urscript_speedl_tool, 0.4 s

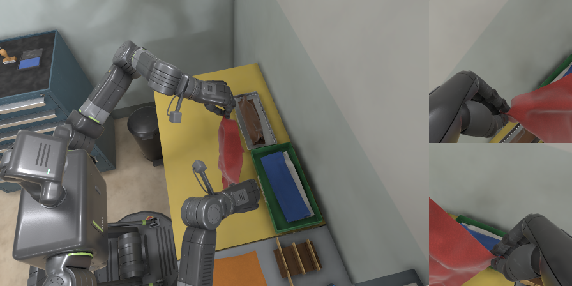R 37 758 303, 1 91 42, 97 -12 23, 0, tips 14 39 125, 23 48 125, 4 47 125, -13 46 122, -28 49 109. L -7 669 504, 22 97 13, -97 22 0, 0, tips 12 -42 124, 22 -52 126, 4 -48 124, -12 -47 122, -28 -49 109. Base. Camera 1037, -5 86 52, 100 6 0

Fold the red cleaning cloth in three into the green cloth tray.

speedl(in_tool([-0.020, 0.015, -0.072, -0.06, -0.40, -0.01]), a=5) # right
rq_move(255) # right
set_thumb([0.000, 0.000, 0.000]) # right
set_index([0.000, 0.000, 0.000]) # right
set_middle([0.000, 0.000, 0.000]) # right
set_ring([0.000, 0.000, 0.000]) # right
set_little([0.000, 0.000, 0.000]) # right
speedl(in_tool([0.020, -0.006, 0.024, -0.08, 0.10, -0.22]), a=5) # left
rq_move(255) # left
set_thumb([0.000, 0.000, 0.000]) # left
set_index([0.000, 0.000, 0.000]) # left
set_middle([0.000, 0.000, 0.000]) # left
set_ring([0.000, 0.000, 0.000]) # left
set_little([0.000, 0.000, 0.000]) # left
set_base([0.000, 0.000, 0.000])
